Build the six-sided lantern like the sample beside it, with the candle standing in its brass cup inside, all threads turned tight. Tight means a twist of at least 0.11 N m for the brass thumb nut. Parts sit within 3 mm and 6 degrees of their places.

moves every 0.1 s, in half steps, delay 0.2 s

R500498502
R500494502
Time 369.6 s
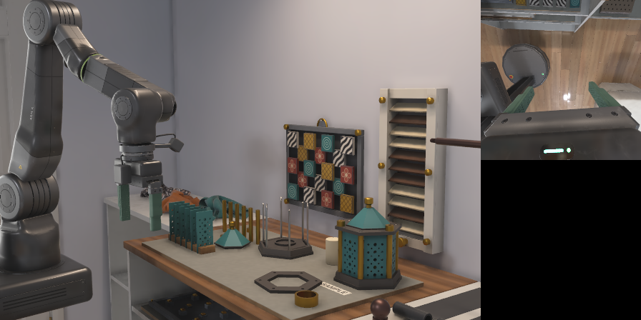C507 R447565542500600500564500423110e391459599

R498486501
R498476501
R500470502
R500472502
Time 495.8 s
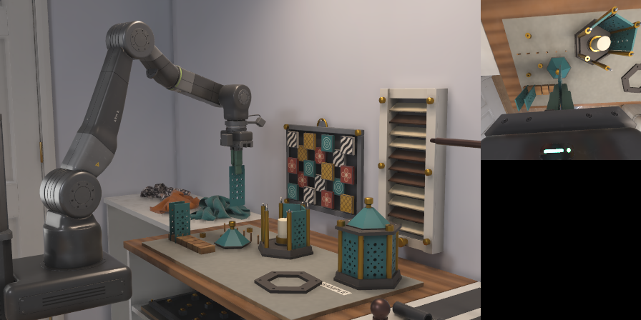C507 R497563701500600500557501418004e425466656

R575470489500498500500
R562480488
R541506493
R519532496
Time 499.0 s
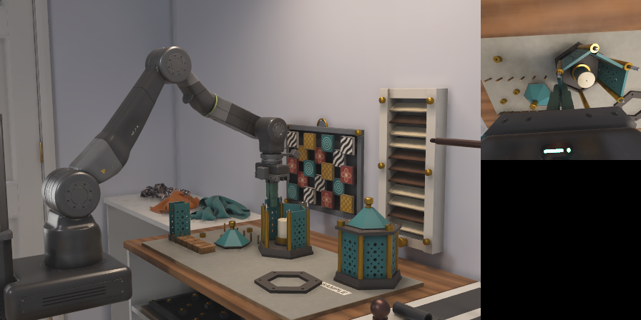C507 R522589696500600500558500418004e449482664

R498510500
R498510500
R498508500
R498508500
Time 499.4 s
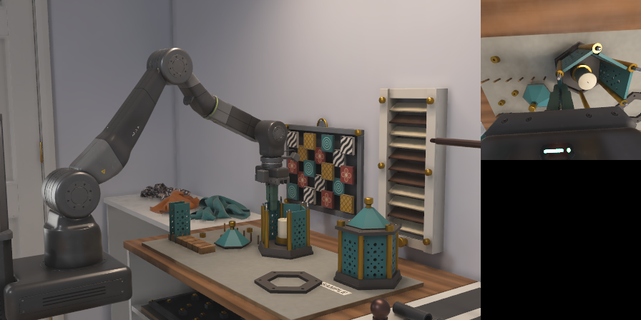C507 R522591696500600500558500418004e450483664

R499506498
hold
hold
R498498500
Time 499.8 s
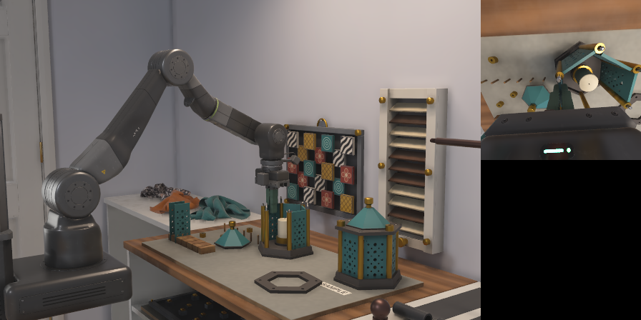C507 R521593696500600500558500419004e450484665

hold
R498498500500498500518
hold
hold
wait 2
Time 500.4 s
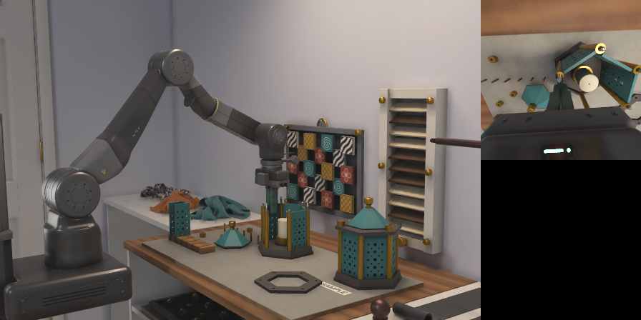C507 R521593696500600500559500419004e450484665

hold
R498492500
R498482500
R498468500
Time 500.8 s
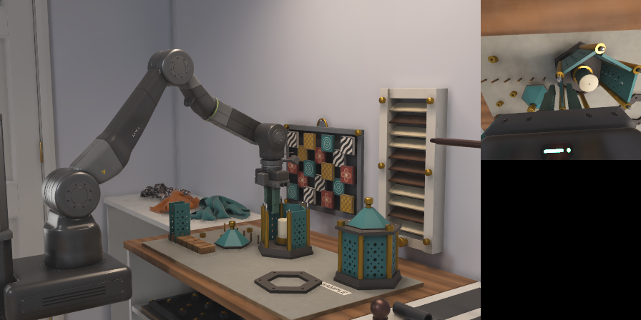C507 R521593696500600500559500419022e450484665

R499456498
R485452501
R463460508500502500500
R439470517
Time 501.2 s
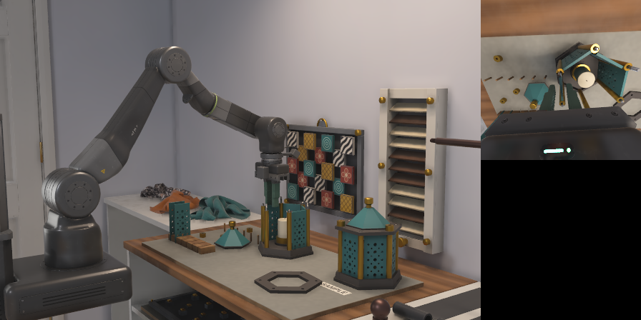C507 R521587696500600500559500419022e448481663

R417478522500502500500
R406486525
R402490524500502500500
R402494524
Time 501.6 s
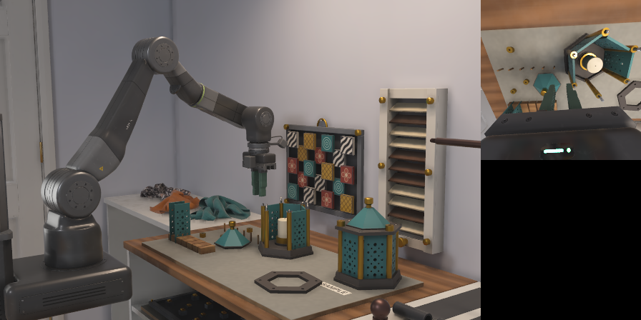C507 R509580699500600500558500418022e438474662

R402496524500502500500
R402500524
R402502524502502500500
R404504525
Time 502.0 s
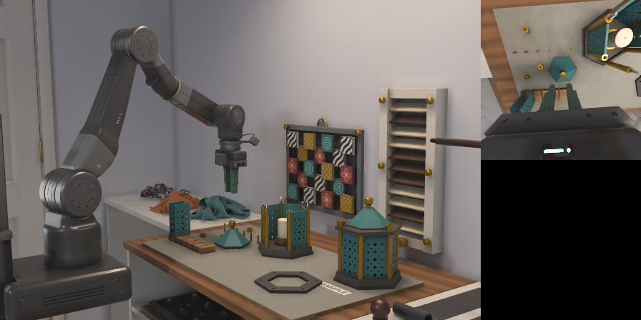C507 R488579705500600500556499417022e425468661

R404504525500502502500
R409506522
R420506518
R437510514502502500500
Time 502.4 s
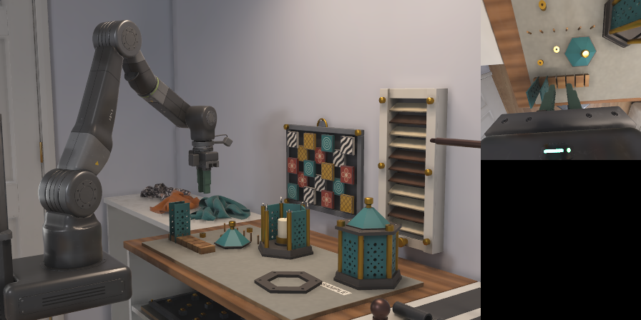C507 R466580711500600500555500417022e414464660

R455516510
R474520506
R489518502
R498512500
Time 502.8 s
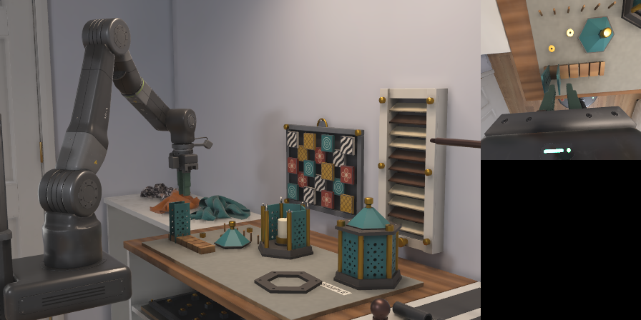C507 R452582715500600500554500416022e408463660

hold
hold
hold
hold
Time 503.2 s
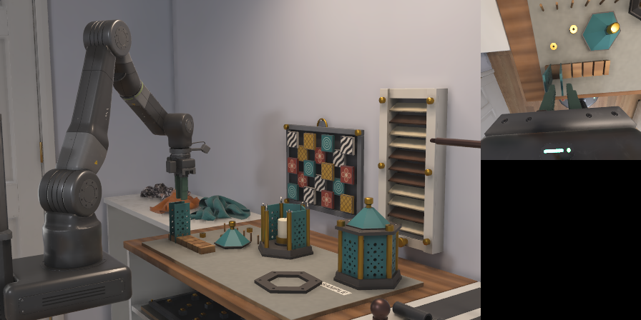C507 R451585715500600500554500416022e408464662

hold
R501498496
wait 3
R499512498
R499526498
R499536498
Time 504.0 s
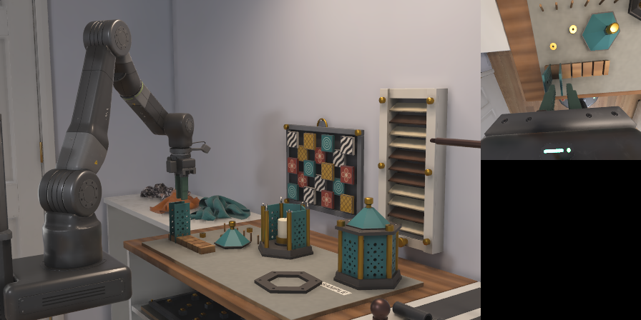C507 R451585715500600500554500416022e408464662

R499540498
R499530498
R499518498
hold
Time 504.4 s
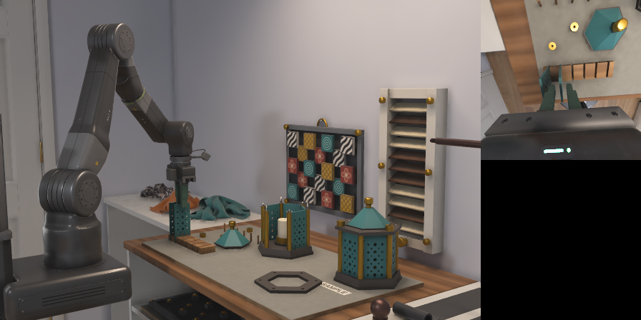C507 R451593715500600500554500416022e411466666

hold
R500500498
hold
hold
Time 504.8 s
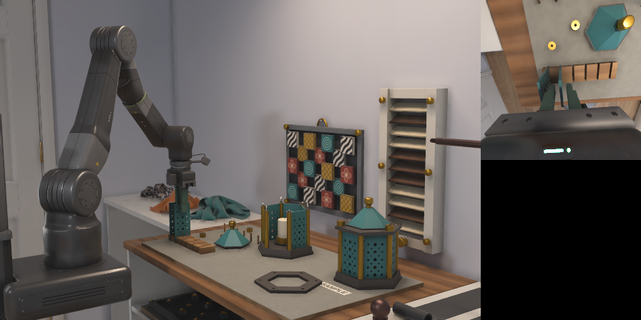C507 R451595715500600500554500416022e411467668

hold
R499498498500500500478
hold
hold
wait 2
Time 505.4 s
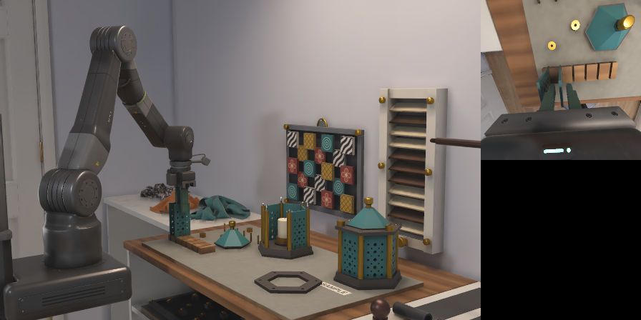C507 R451595715500600500554500416022e411467668

hold
R500492498
R500480498
R499464498
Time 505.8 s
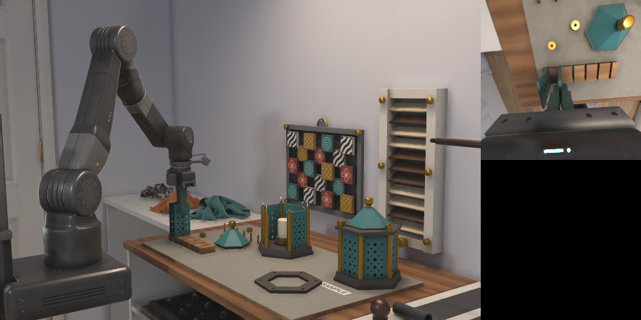C507 R451595715500600500554500416004e411467668

R499450498
R508446492500504500500
R525450479500510500500
R545450467500516500500
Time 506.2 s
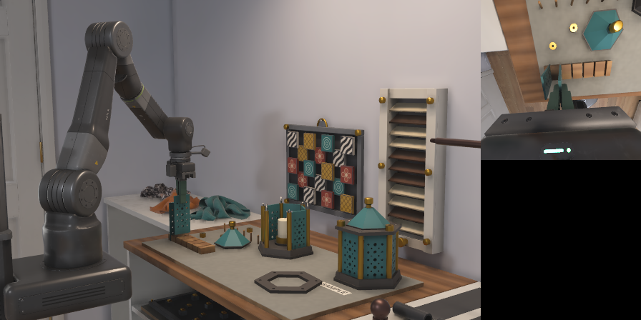C507 R451587715500600500554500416004e409465664

R561448457500524500500
R571448451500528500500
R573448449498530500500
R574450447498530500500
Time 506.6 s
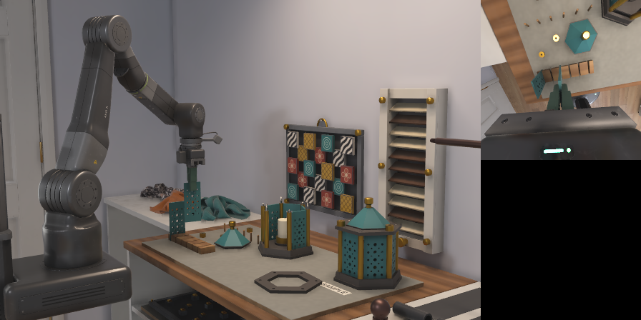C507 R462576707500600500541501409004e410461655

R576452446500530498500
R576454446500530498500
R576456446500530500500
R578458446498532500500
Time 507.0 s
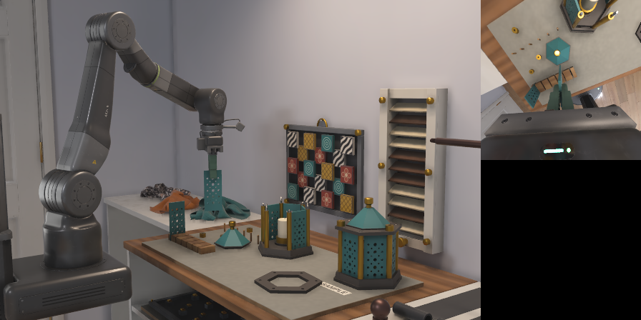C507 R479565696500600500519500402004e413460649

R578460446498532500500
R578462446500532500500
R579464444500532498500
R579470442500532498500
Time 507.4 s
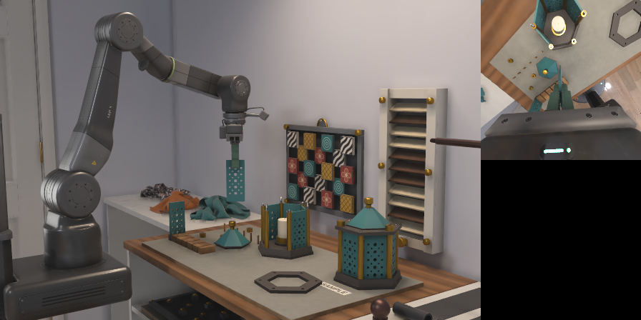C507 R496556684499600500495500400004e419461646

R579476444500532500500
R574488447498530500500
R564502455498526500500
R545522467500518498500
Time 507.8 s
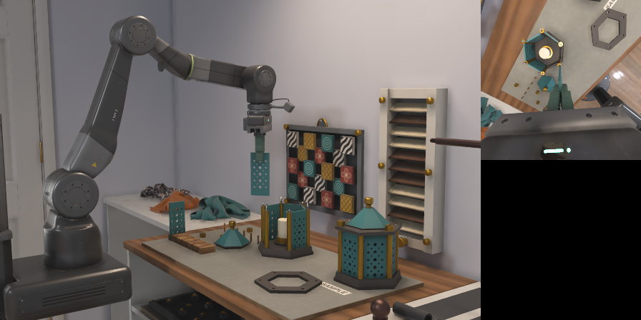C507 R514550672500600500470500404004e429464644

R525546481500510498500
R508568492
R500588498
R498594501
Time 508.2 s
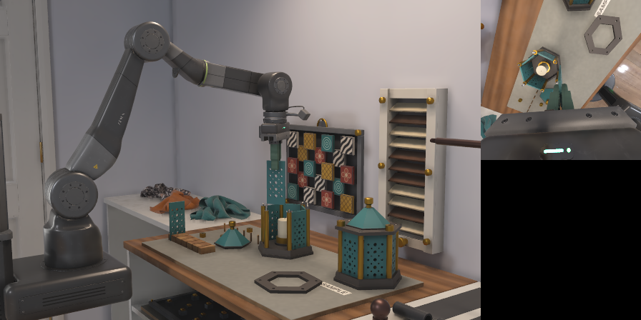C507 R523558666500600500459500409004e438468644

R498588501
R498572500
R498558500
R496542499
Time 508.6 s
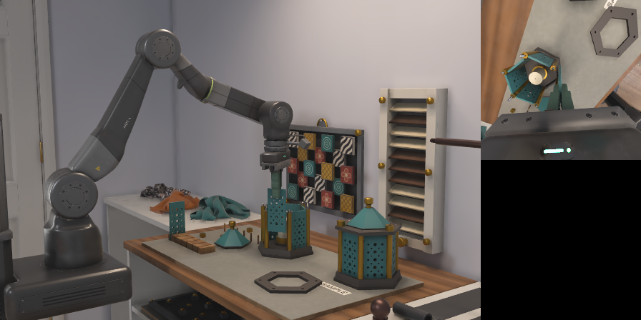C507 R523578666500600500459500409004e444472647

R496526499
R498512500
hold
hold
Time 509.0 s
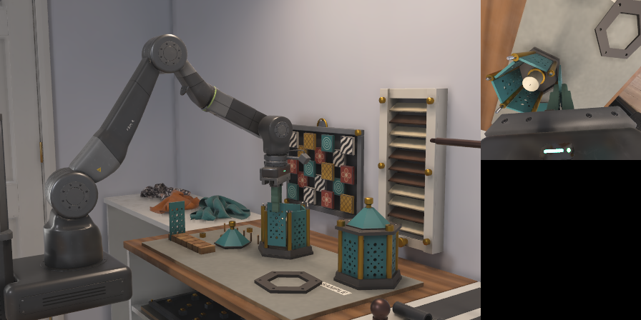C507 R523586666500600500459500409004e448475649

hold
hold
hold
R496496501
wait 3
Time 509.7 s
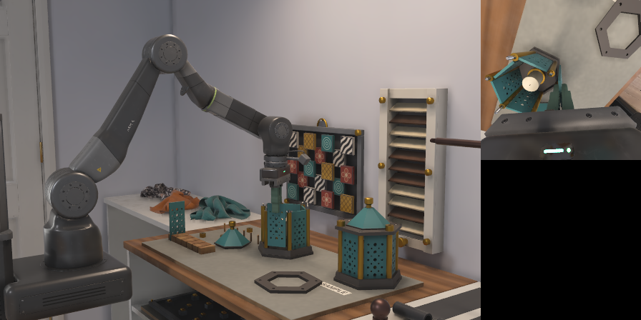C507 R523586666500600500459500409004e448475649

R500500502
R501502506
R502504509
R502504509
R500502508
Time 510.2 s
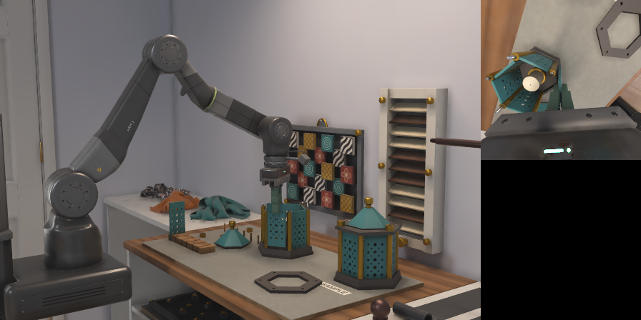C507 R523587666500600500459500409004e448476649

R500502508
R502502509
R502504509
R499506504
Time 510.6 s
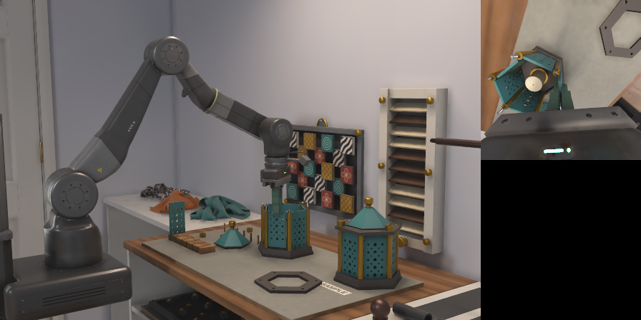C507 R524588668500600500459500409004e449477650

R498508501
R498510500
R498510500
R498510500
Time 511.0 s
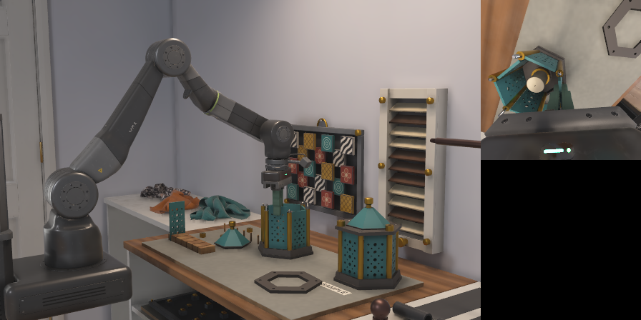C507 R524589670500600500459500409004e450478651

R498508500
R498508500
R498508500
hold
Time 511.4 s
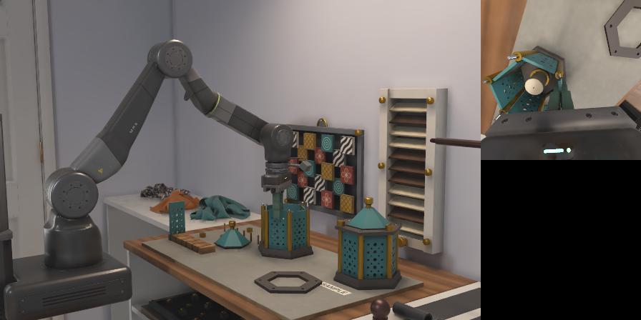C507 R524592670500600500459500409004e451479652

hold
R498498500500500500519
hold
hold
hold
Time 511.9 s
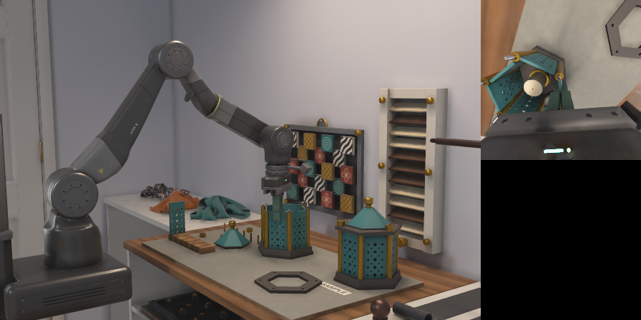C507 R524593670500600500459500409004e452479652

hold
R498488500
R498474500
R496454501
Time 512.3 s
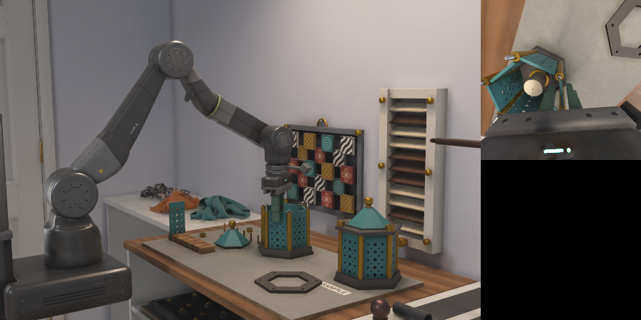C507 R524593670500600500459500409023e452479652

R491438504500498500500
R469436517500490500500
R445448534500480500500
R425462548500474500500
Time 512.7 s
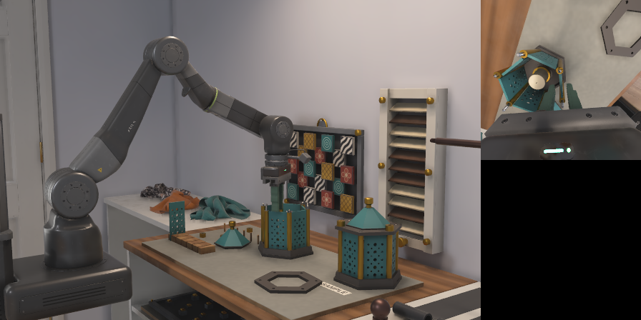C507 R524584670500600500460500408023e448476650

R415476556500470500500
R410486559500468500500
R410492559500468500500
R410496559500468500500
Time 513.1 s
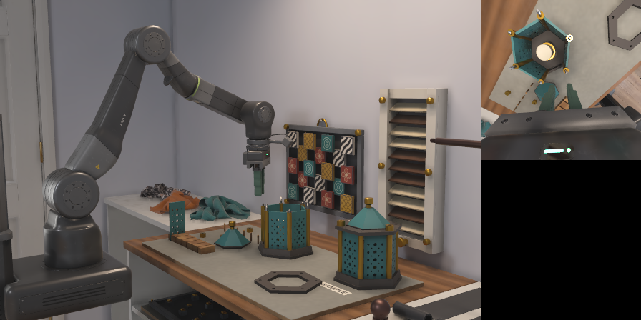C507 R509575680500600500478500403023e435469651

R408500559500468502500
R410504559500468502500
R410506559502468500500
R411508557502468500500
